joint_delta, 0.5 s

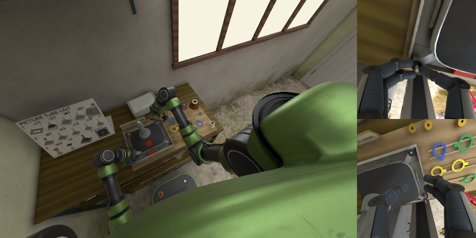R joints -7 13 109 40 -105 123, 520 -98 960, 0 0 -100, -17 -99 0, 29, tips 0 -24 145, 12 23 147, -12 22 147. L joints -1 -15 122 39 -96 110, 372 148 861, -1 0 -100, 19 -98 0, 7, tips 0 13 130, 12 -14 131, -12 -8 130. Torso joints 649. Base. Camera 95 -30 1640, 47 -23 -85, -43 -90 0

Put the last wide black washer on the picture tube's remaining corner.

R500500500500500500501t500500500i500500500m500500501 L500500500500500499504t500503500i500498500m500497500 B500500500
